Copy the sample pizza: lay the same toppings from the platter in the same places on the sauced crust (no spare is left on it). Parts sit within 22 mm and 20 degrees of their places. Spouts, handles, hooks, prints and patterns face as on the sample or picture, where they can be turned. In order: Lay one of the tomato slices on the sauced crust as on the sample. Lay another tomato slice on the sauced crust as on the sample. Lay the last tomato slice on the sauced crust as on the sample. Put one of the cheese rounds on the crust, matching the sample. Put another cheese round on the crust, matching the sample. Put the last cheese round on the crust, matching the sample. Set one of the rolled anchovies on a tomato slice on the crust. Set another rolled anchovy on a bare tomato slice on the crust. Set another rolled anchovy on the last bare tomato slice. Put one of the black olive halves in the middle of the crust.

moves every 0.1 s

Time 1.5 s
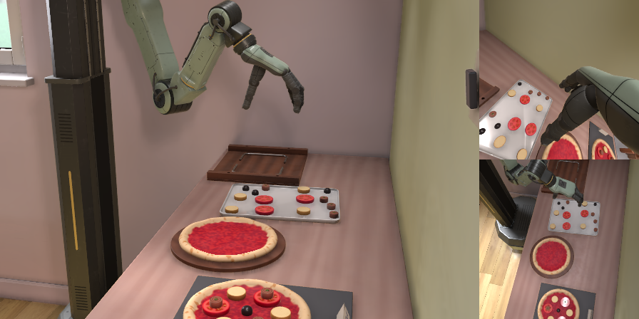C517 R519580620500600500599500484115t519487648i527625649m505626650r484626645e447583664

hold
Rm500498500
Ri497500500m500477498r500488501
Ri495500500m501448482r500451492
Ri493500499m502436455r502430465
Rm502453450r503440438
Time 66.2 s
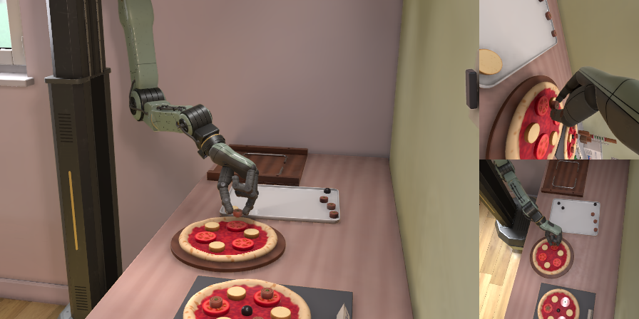C517 R497637576495579439600501493009t520537648i521576650m508553585r486549575e425593683

R500501500
R500505500
R500509501
R499511501
R499511500
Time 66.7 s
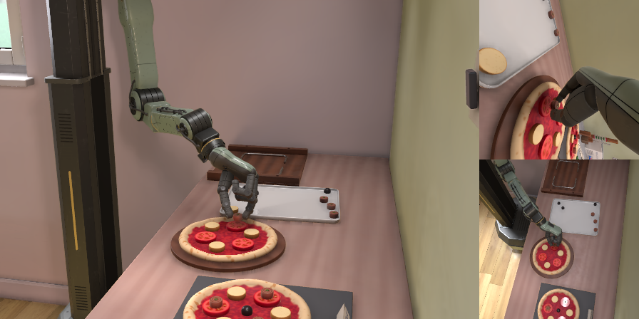C517 R497641576495579439600501493009t520537648i521576650m508553585r486549575e425593683

R500508500
R501505500
hold
R500500500
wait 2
Rt500501500i500499500
R500500501t500501500i500499500
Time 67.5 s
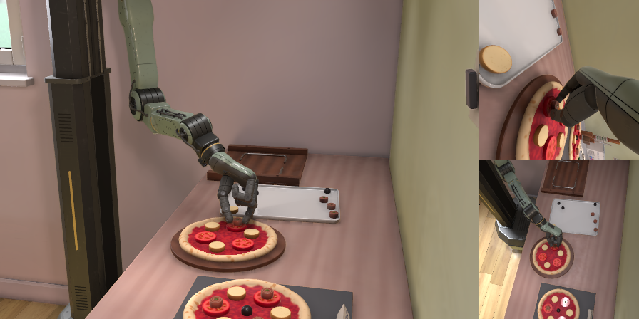C517 R497643576495579439600501493009t520537648i521577650m508553585r486549575e425593683

Rt500499500i500501500
R500499500t500499500
R500498499t500498500i500501500
R500497499i499502500
R500497500t500495500i499505500
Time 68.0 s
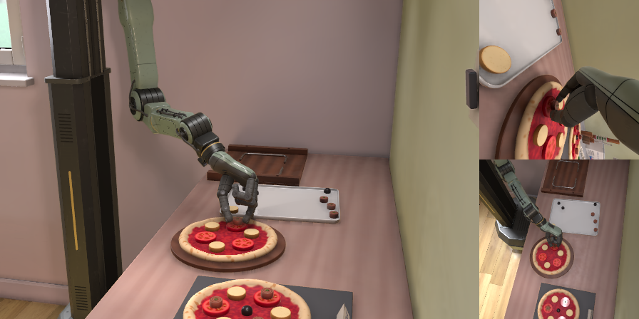C517 R497643576495579439600501493012t520535649i521578651m508553585r486549575e425593683

R500496501t500495500i499506500m500500502r500499502
R502492503500498500500m500500503r500499503
R506488506500496500500r500499503
R515487513499494499500m500500503r500500502
R524488522499492499500t500499500i500500499
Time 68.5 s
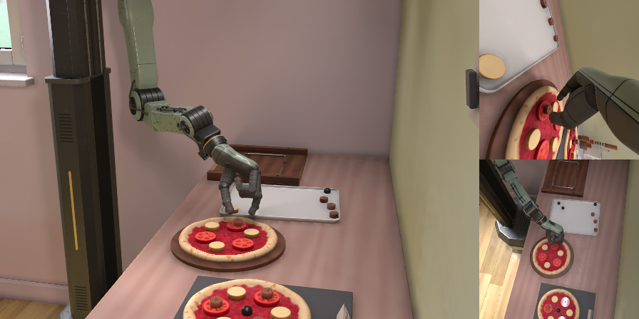C517 R500638579499579439600500498019t520530649i520584651m508552588r487548579e425593684

R532490530499490500500r500500501
R537493534499490500500
R539496535499490500500
R539498535499490500500
R539499535499490499500
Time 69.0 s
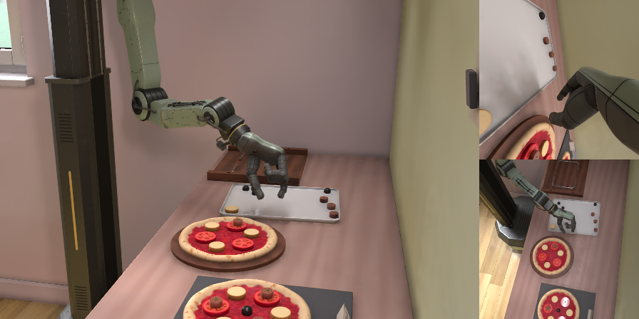C517 R521634598510577437599501517020t520529649i520583650m508552589r487548579e427593687

R539500536500490499500
R539502536500490499500
R539504535499490499500
R538506535499490499500
R538510534499490499500
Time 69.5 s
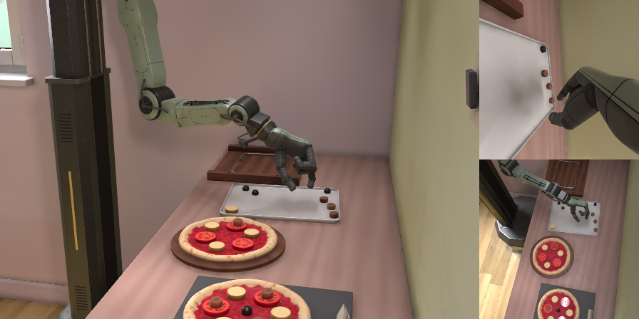C517 R541635616521576439594501533020t520529649i520583650m508552589r487548579e432593688

R536513532499490499500
R531516528500490499500
R523516521500491499500
R515513514500493499500
R507508507500496500500
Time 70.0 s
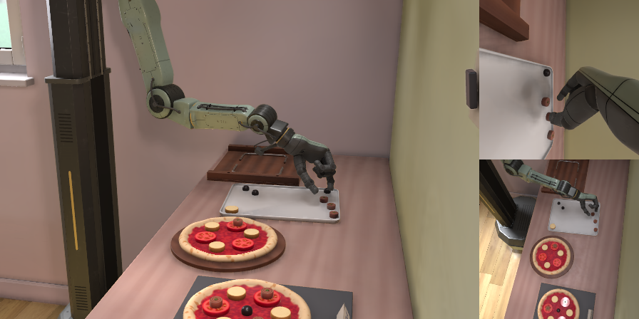C517 R558643631532575442587501548020t520529649i520583650m508552589r487548579e439591687

R503504503
hold
hold
hold
R499505500
R499509502
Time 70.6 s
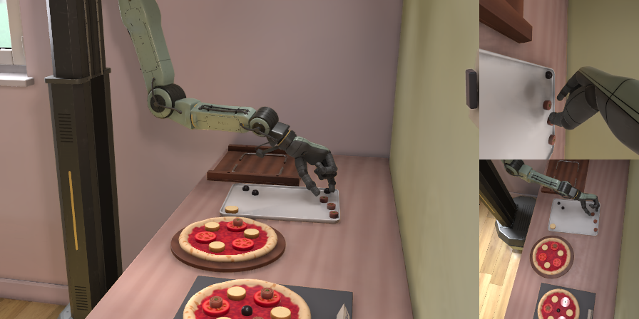C517 R559645633533575442586501551020t520529649i520583650m508552589r487548579e440591686

R499511502
R499511501
R500508500
R500505500
hold
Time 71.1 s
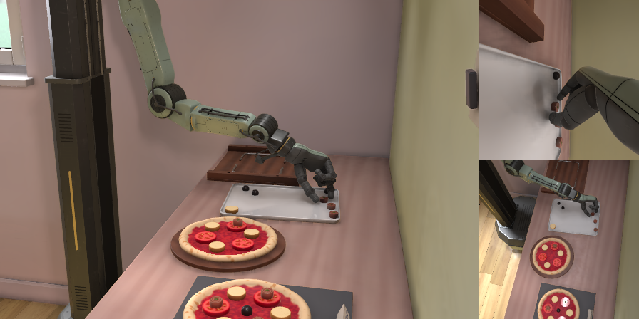C517 R559650633533575443586501550020t520529649i520583650m508552589r487548579e440591686

hold
Rt500503500i500498500
Rt500501500i500500501
Rt500504500i500497500
Rt500504500i501496500
Ri501494500
Rt500504500
Rt499504500i500495500
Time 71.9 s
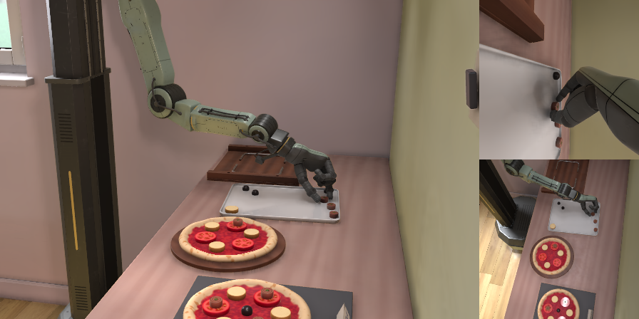C517 R559650633533575443586501551012t520535649i521579650m508552589r487548579e440591686

Ri500494500
Rt500504500i501494500
Rt501501500i501496499m500500499r500500499
R500500500t501502499m500500498r500500498
R500496500i500498499m500500497r500501497
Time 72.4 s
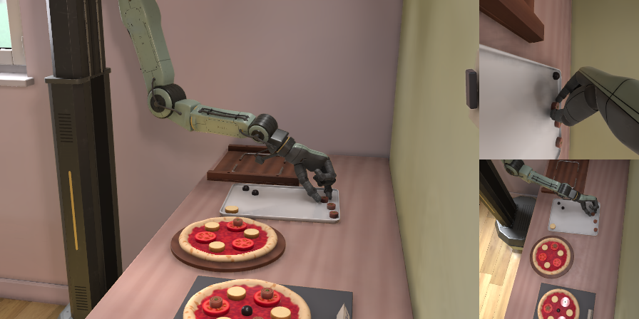C517 R559650633533575443586501551009t520536649i521576650m508553589r487548579e440591687

R500490499m500500497
R499482497
R495478494
R489478485
R482480474500501500500
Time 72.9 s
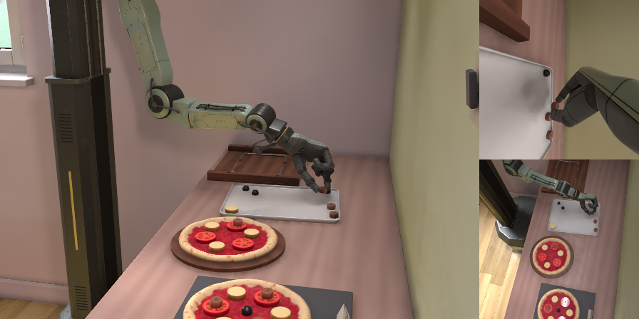C517 R556641630533575443586501551009t520536648i521576650m508553586r487549576e438591686

R476484465
R473488461500502500500
R471492460
R471496459
R471498459500501500500
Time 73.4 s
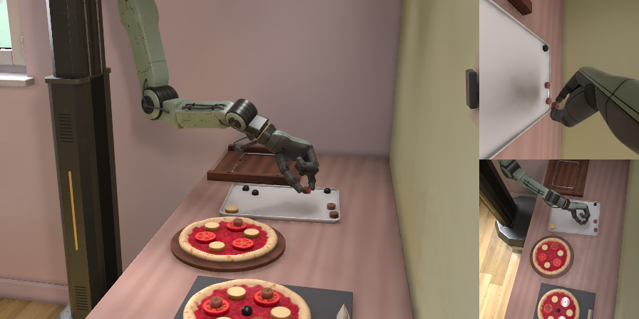C517 R541635609533575442587500549009t520536648i521576650m508553586r487549576e435591681

R472500459500502501500
R472500459
R471500459500502500500
R471500459
R471499459
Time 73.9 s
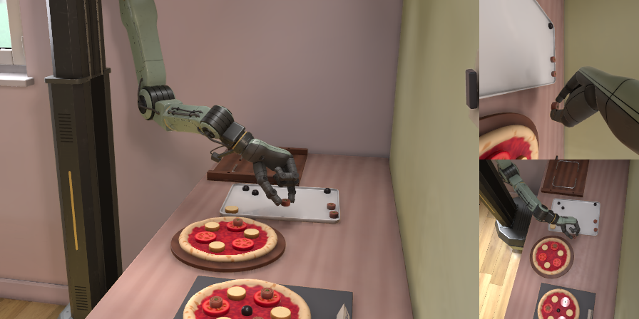C517 R525634586531575442588499547009t520536648i521576650m508553586r487549576e434589672

R471500460500502501500
R471501459
R472502460
R472502460499502500500
R473503463
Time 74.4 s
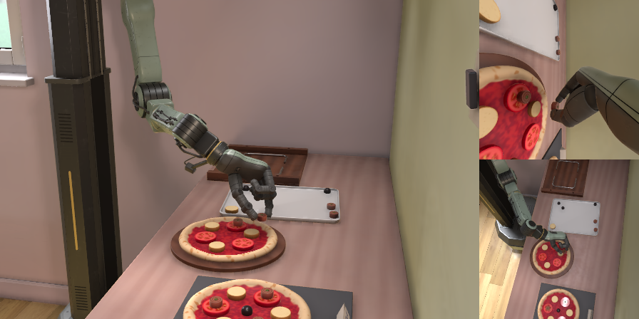C517 R511635565530575441589500545009t520536648i521576650m508553586r487549576e433585658

R476504468500501501500
R483504476500501501500
R489503483
R494502492
R497501497500501500500
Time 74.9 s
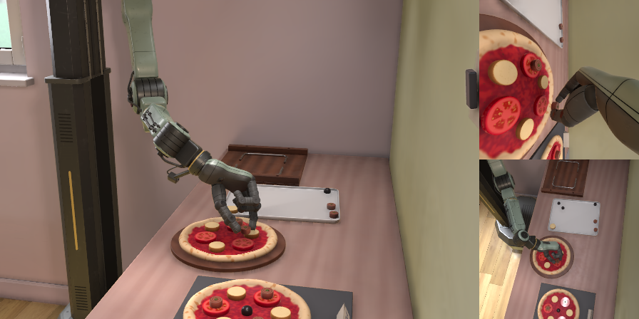C517 R501637551529575440590500544009t520536648i521576650m508553586r487549576e432580649

hold
hold
hold
hold
R500505501
R500510501
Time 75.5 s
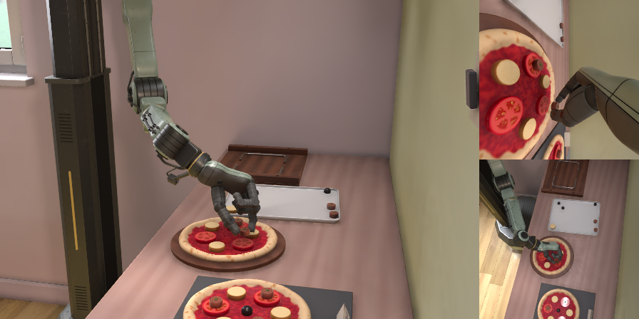C517 R501638550529575440590500543009t520536648i521576650m508553586r487549576e432580649

R500512501
R500511500
R500508500
R500504500
R500502501
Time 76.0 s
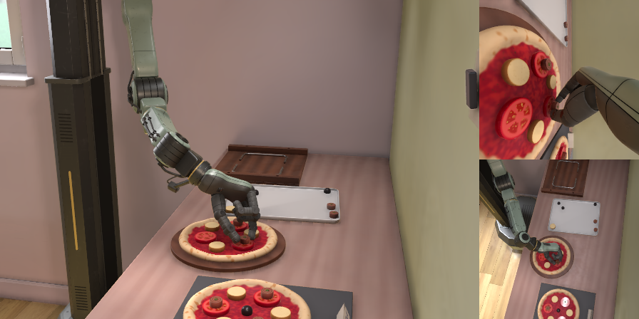C517 R501643551529575440590500543009t520536648i521576650m508553586r487549576e432579648

hold
R500500500
hold
Rt500501500m500500499r500500499
Ri500499500
R499500501t500499500i500501500m500500501r500500501
R500500501m500500501r500500501
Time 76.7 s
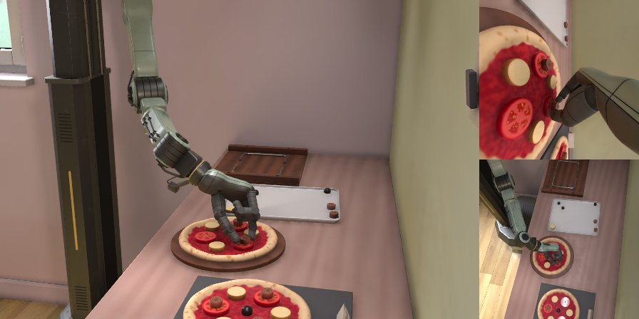C517 R501644551529575440590500543010t520536649i521576651m508553585r487549576e432580648

R500499500t500499500i500501500
R500498499t500499500i500502500
R500497499t500497500i499503500
R500497500t500494500i499507500m500500501r500500501
R501496501t500495500i499505500m500500502r500499502
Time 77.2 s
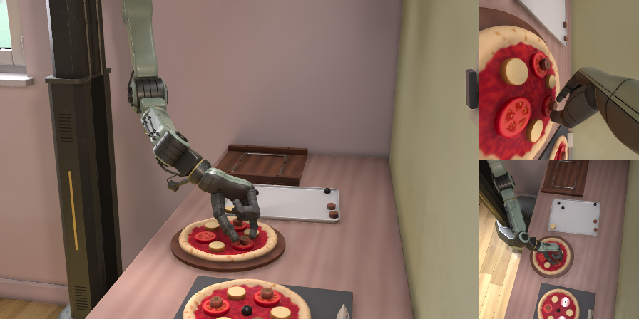C517 R501642550529575440590500543015t519532649i520580651m508553586r487549577e432580648

R502492503500498500500
R505487506500495500500m500500502r500499502
R512486514500492500500r500500501
R520488523500490500500
R527491531500489500500
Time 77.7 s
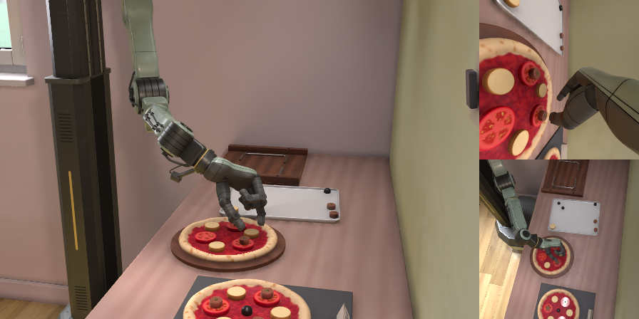C517 R505637555534575443586500551020t519529649i520583651m508553589r487548579e433580650

R533493536500489500500
R534496537500489500500
R534498537500489500500
R533499537500489499500
R533500537500488499500
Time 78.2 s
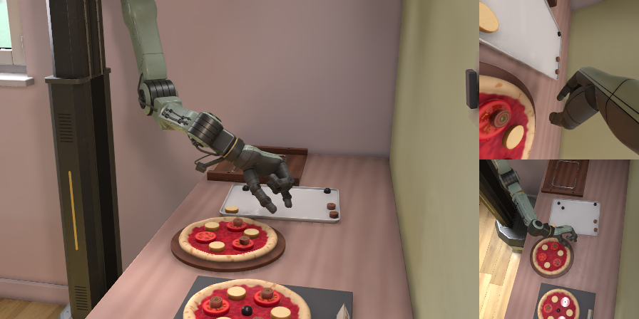C517 R525634578546574451572501569020t519529649i520583651m508553589r487548579e438583657

R533500537501488500500
R534500536501489500500
R534501536500489499500
R534504537500489499500
R533507537500489500500
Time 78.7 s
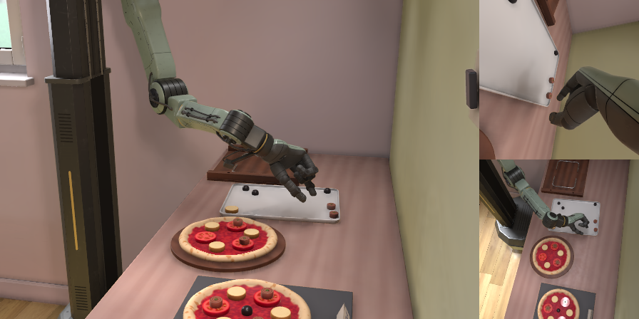C517 R544635599555574462555501583020t519529649i520583651m508553589r487548579e446582660

R533509536500488500500
R531512534501488499500
R527514529501489499500
R519515522500491500500
R513513515500493500500
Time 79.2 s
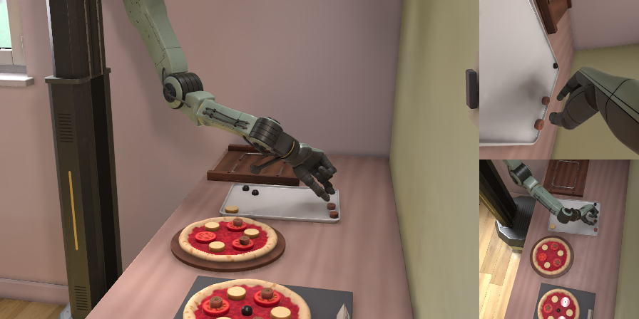C517 R560642617562574475537501593020t519529649i520583651m508553589r487548579e456577660

R507508508500496499500
R502503503500498500500
R500501500
hold
R500500500
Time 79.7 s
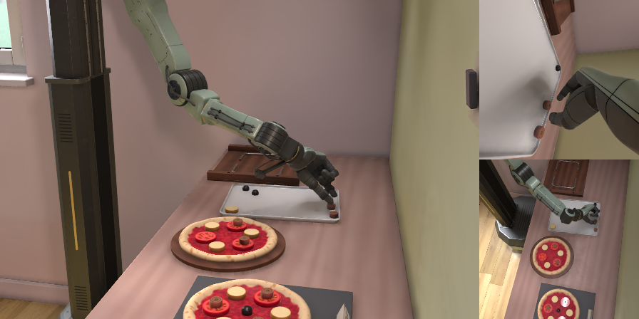C517 R562645619563574477533501594020t519529649i520583651m508553589r487548579e459576658

hold
hold
R499504500
R499509499
R500511499
R500511500
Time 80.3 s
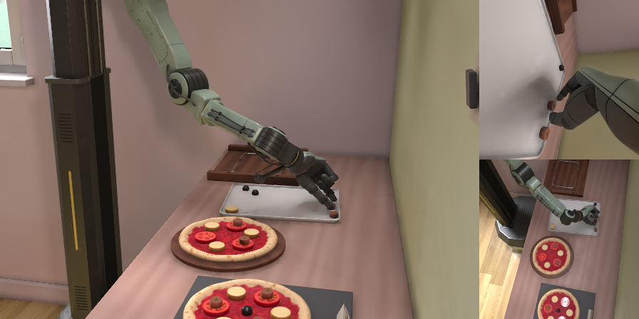C517 R562648619563574477533500594020t519529649i520583651m508553589r487548579e460575657

R500508500
R500504500
R500502500
hold
Ri500500499
hold
Rt500501500i500496499
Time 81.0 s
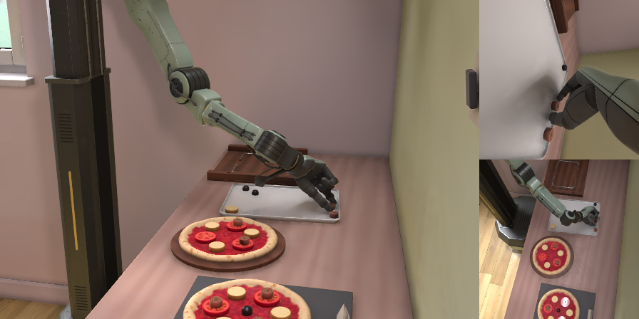C517 R562650619563574477533501594020t519529649i520583650m508553589r487548579e461574656

Rt500505500i500496500
hold
Rt500504500i500497500
Rt500504500i501496500
Ri501496500
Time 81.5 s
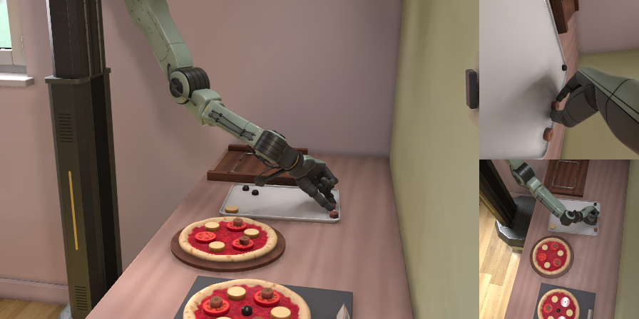C517 R562650619563574477533501594011t520535649i520579650m508553589r487548579e461574656

Rt500504500i501496500
Rt500504500i501495500
Rt500501499i500497499
R500501500500500500500m500500498r500500498
Rm500500497r500500497
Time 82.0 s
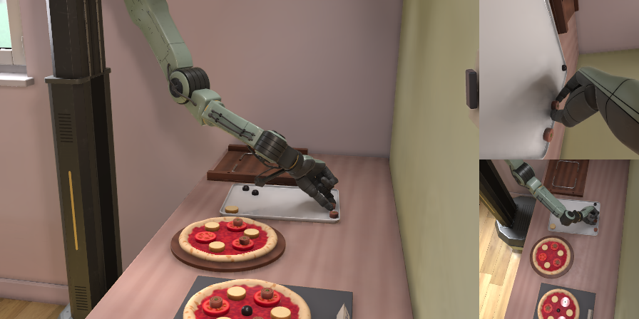C517 R562650619563574477533500594010t520536648i520577650m508553589r487548579e461574656

Rt500503500i500497500
Rm500499498r500501498
hold
Rm500500499
R500500500
R500495500
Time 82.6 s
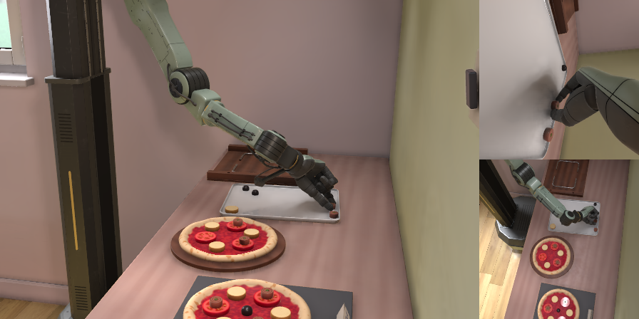C517 R562650619563574477533500594009t520537649i520577651m508553585r487549576e460574657

R500489500
R498483498500502500500
R494479496500504500500
R484478490500506500500
R475479483500509499500
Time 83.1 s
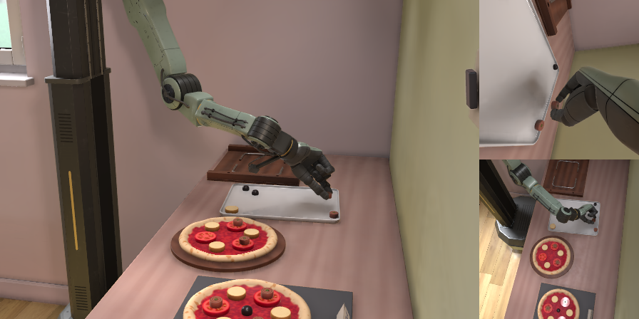C517 R557640615561574472541501591009t520537649i520577651m508553585r487549576e454579661

R466483477500510499500
R461488473500510500500
R458493472500510500500
R458496471500510500500
R459498471500510500500
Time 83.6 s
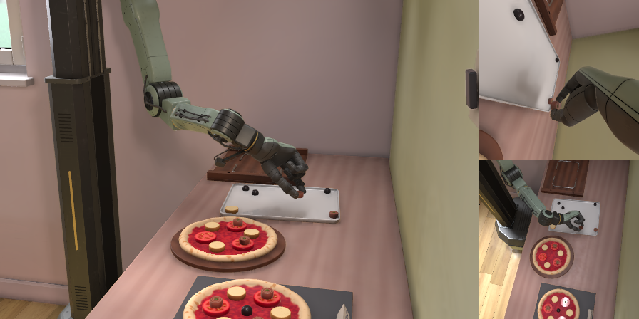C517 R534634600555574462557500582009t520537649i520577651m508553585r487549576e440585665

R459500471500511500500
R459501471500511500500
R458501472499510501500
R459500472499510501500
R459500472500510500500
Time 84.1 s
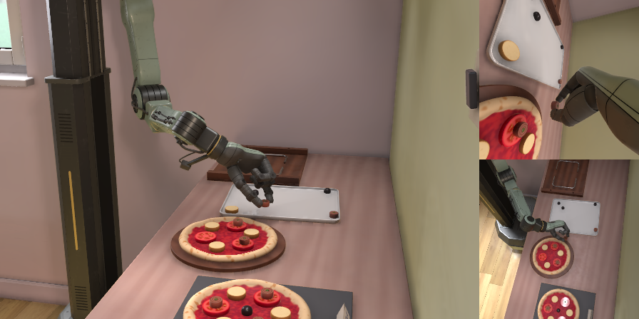C517 R513634585548574452571500571009t520537649i520577651m508553585r487549576e431588666

R459500472500510500500
R459501472500510501500
R459502471500511501500
R460503472499511501500
R463504474499510501500
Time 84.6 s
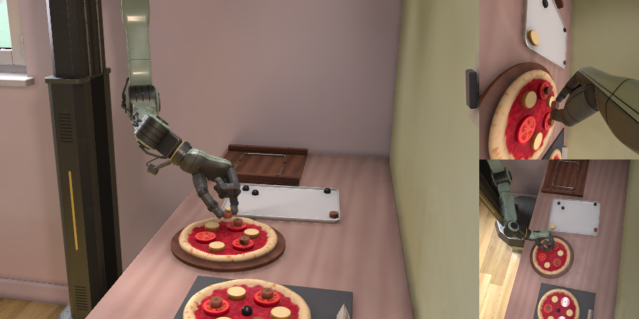C517 R488636567536574443584500554009t520537649i520577651m508553585r487549576e424588664

R467504477500510500500
R475503483500509500500
R484504489500507501500
R492503494
R497501498499502500500
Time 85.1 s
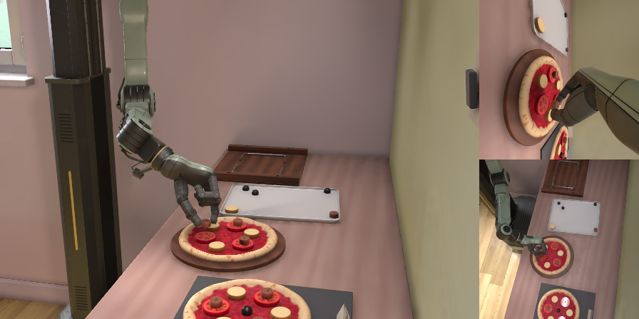C517 R477637560529574440590500544009t520537649i520577651m508553585r487549576e421588662

hold
hold
hold
R500500500
R500501500
R500505500
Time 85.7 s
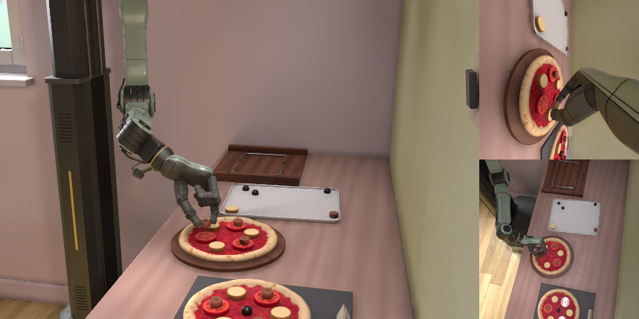C517 R477637560529574439590500543009t520537649i520577651m508553585r487549576e421588663

R500509500
R500511500
R499512500
R499509500
R500505500
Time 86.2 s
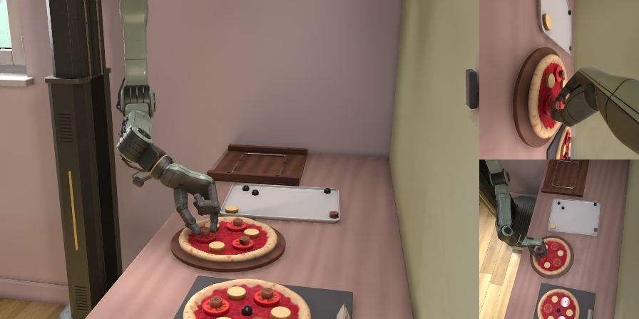C517 R477643559529574439590500543009t520537649i520577651m508553585r487549576e421588662

hold
hold
hold
R500501501t500501500i500498500
Rt501500500i500499500
Rt500499500i500501500
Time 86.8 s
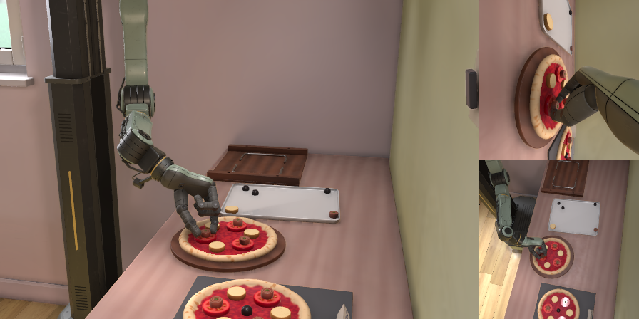C517 R477644560529574439590500543010t520536649i520577651m508553585r487549576e421588662

R500499500
R500498500t500499500i500502500
R500497500t500499500
R500496500t500495500i499505500
R500495500t500494500i499505500m500500502r500499502
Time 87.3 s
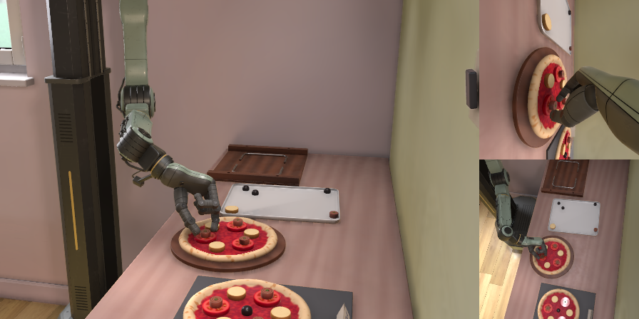C517 R477642560529574439590500543015t520533649i520581651m508553585r487549576e421588662

R501492503501499500500m500500503r500499503
R503488508501498501500i500501499
R507486518501496501500m499500502r500500502
R511487530501495500500
R515490540501495500500m500500501
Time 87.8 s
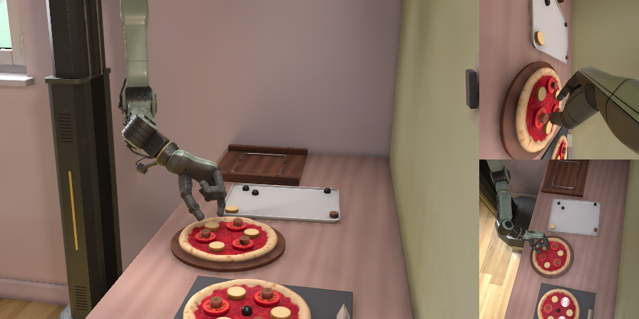C517 R481636570532575442588500548019t520529649i520583650m508553589r487548579e421590668

R517493546501495501500m500500501
R518496548501495501500
R518498549501495500500
R518499548501495500500
R518500548501495500500
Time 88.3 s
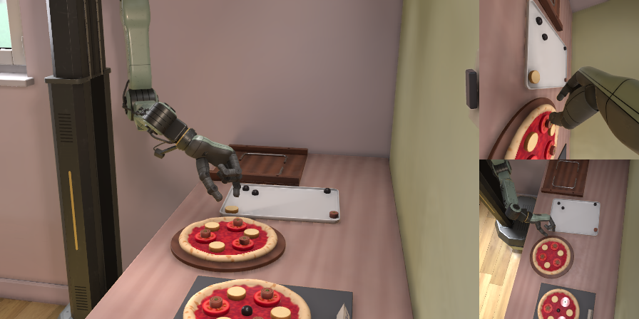C517 R491634597535576446583501556019t520529649i520583650m508553590r487548579e420594687

R518500548501495500500
R518500548502494500500
R518502548502494500500
R518504548501495500500
R518506548501495500500
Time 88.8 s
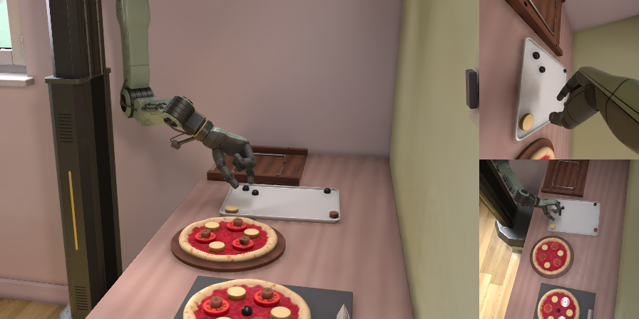C517 R501635624539578451577501564019t520529649i520583650m508553590r487548579e414595702

R517509547502494500500
R516512544502494500500
R514515538501495500500
R511515529501496500500
R507513519501496500500
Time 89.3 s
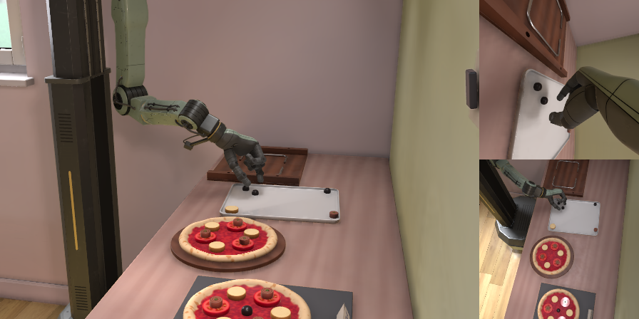C517 R508642645542579456571501570019t520529649i520583650m508553590r487548579e407594709

R504508510
R502504504
hold
R500501500
hold
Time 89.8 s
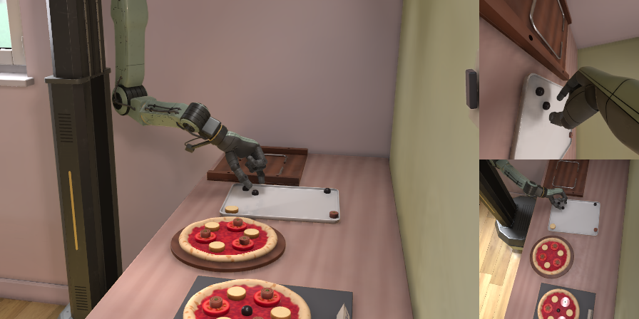C517 R509644647543579457570501571019t520529649i520583650m508553590r487548579e406594709

hold
R500504499t500501500i500499500
R499509499t500504499i500498500
R499511500t500508498i500494499m500500498r500500498
R500511500t500501500i499500500m500499500r500500501
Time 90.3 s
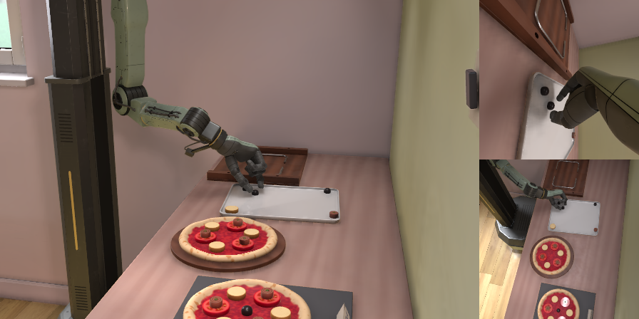C517 R509648647543579457570501571013t520534648i520580649m508552589r487548578e406594709

R500508500t500498500i500501500m500500501r500500501
R500505500t500496501m500500501
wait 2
R500500500
hold
Rt500502500
Rt500506500i500497500
hold
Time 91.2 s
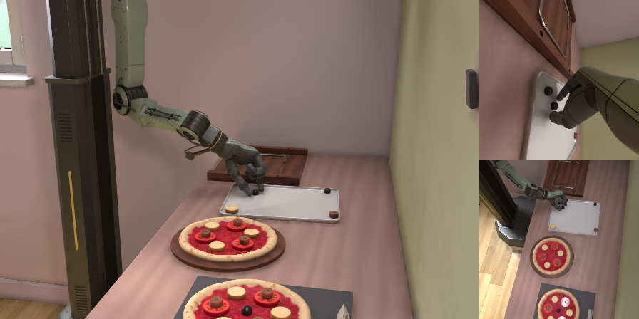C517 R509650647543579457570501571015t520533649i520581650m508552590r487548580e407594709

Rt500505500i500497500
Rt500504500i500496500
Rt500504500
Rt500504500i500496500
Rt500504500i501496500
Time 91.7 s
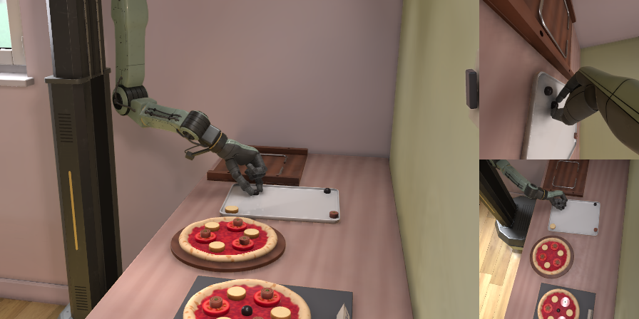C517 R509650647543579457570501571006t520540649i521576650m508552589r487548580e407594709

Rt500504500
Rt500502499i500499499m500500499r500500499
R500500500m500500497r500500497
R500495500t500503499i500497499
R500490500m500500497r500500497
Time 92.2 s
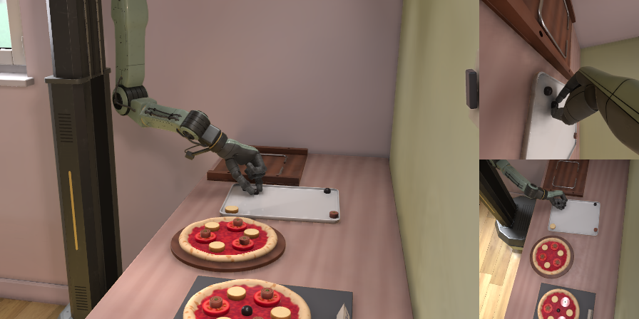C517 R509649647543579457570501571004t520541648i521576649m508552587r487549577e406594709

R499484497
R498480493
R497478481m500500499
R494480470i500498500
R492485460
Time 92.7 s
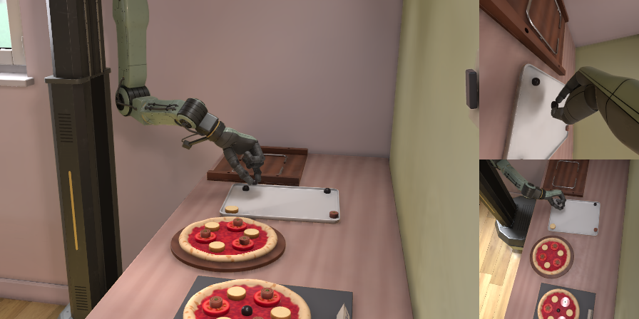C517 R508640641543579457570500571004t519541649i521575650m508553585r487549576e410594706

R491489455
R490493452
R490496452
R490498452
R490499453
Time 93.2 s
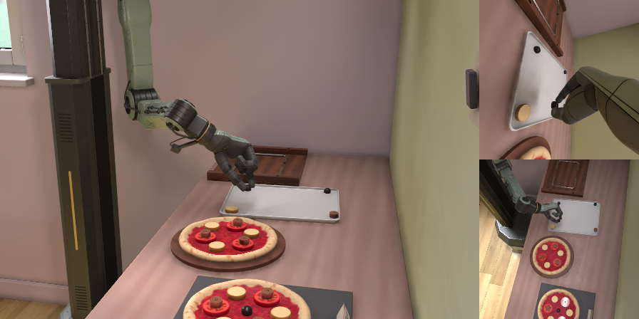C517 R502635613544579457570500571003t519541649i521575650m508552585r487549576e420594689

R490500453
R490500453
R490500453
R490501453
R490502453
